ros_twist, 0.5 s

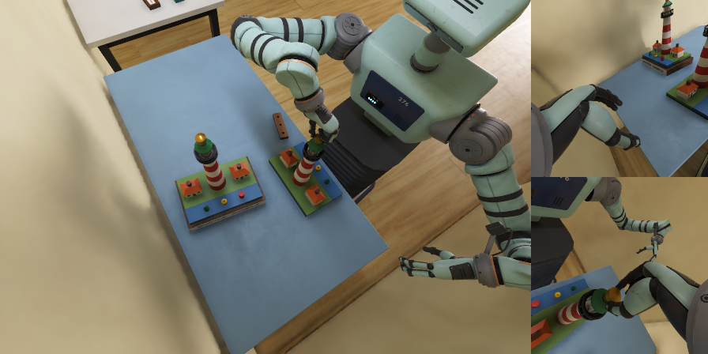R 409 -33 300, 0 0 -100, -21 98 0, 11, tips 12 22 104, 13 56 105, 6 36 61. L 413 334 220, -13 -41 -90, -96 30 0, 59, tips 12 -4 104, 18 -76 105, 4 -75 105. Base. Camera 749 113 819, -29 -27 -92, -76 65 5

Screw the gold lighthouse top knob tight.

right_twist: {linear: {x: 0.000, y: -0.002, z: 0.001}, angular: {x: -0.01, y: 0.00, z: -1.91}}
right_gripper: {position: 0.000}
right_thumb: {thumb_x: 0.001, thumb_y: 0.014, thumb_z: -0.004}
right_index: {index_x: 0.001, index_y: -0.014, index_z: -0.004}
right_middle: {middle_x: 0.000, middle_y: 0.000, middle_z: -0.008}
left_twist: {linear: {x: -0.001, y: -0.001, z: 0.001}, angular: {x: 0.00, y: 0.00, z: 0.00}}
left_gripper: {position: 0.060}
left_thumb: {thumb_x: 0.000, thumb_y: 0.000, thumb_z: 0.000}
left_index: {index_x: 0.000, index_y: 0.000, index_z: 0.000}
left_middle: {middle_x: 0.000, middle_y: 0.000, middle_z: 0.000}
cmd_vel: {linear: {x: 0.000, y: 0.000}, angular: {z: 0.000}}
